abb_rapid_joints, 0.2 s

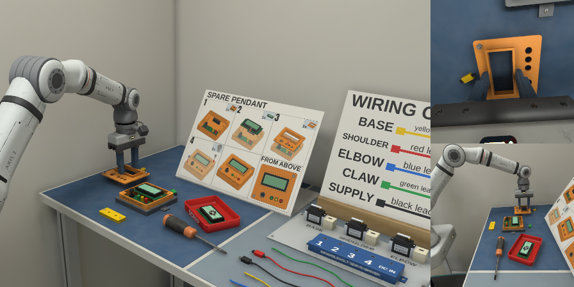R joints -14 39 76 0 66 -71, 674 156 36, 0 0 -100, -100 9 0, 44. Torso joints 370. Camera -247 -787 566, 79 52 -32, 56 -83 2
MoveAbsJ [-14.2,38.8,75.5,0.2,65.5,-70.7], vmax, fine, tool0;
g_MoveTo 43.5;
Set_torso [370.0];

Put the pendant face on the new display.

MoveAbsJ [-14.3,37.4,73.1,0.2,69.6,-70.7], vmax, fine, tool0;
g_MoveTo 33.6;
